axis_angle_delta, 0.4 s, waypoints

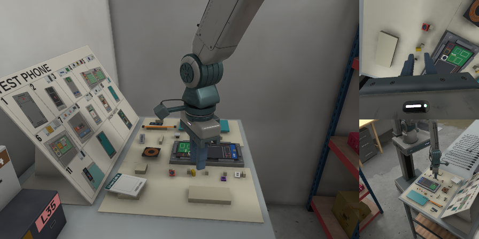R 554 -70 39, 1 0 -100, 73 -68 1, 23. Camera 391 393 390, 37 -82 -44, -91 -41 -1

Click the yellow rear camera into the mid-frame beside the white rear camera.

position: 0.1 0.2 -2.7; rotation: 0.21 0.74 0.64 0.8
